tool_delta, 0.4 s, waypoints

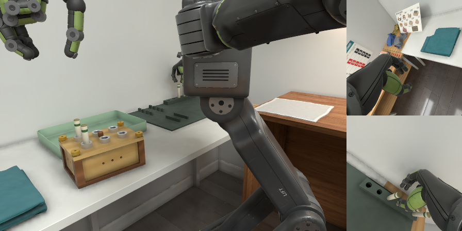R 24 290 1592, 0 100 1, -74 0 67, 30, tips 15 25 124, 24 69 125, 6 69 126, -10 40 66, -21 39 60. L -158 13 334, -1 100 0, 99 1 12, 34, tips 15 -22 125, 24 -71 125, 6 -71 125, -10 -40 66, -21 -39 59. Base. Camera 1192, -1 31 95, 100 3 0

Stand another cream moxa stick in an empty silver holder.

R500501542500501500500t500500501i499500500m500500500r500500500l500500500 L500500500500500500499t501500500i500500500m500500500r500500500l500500500 B500500500
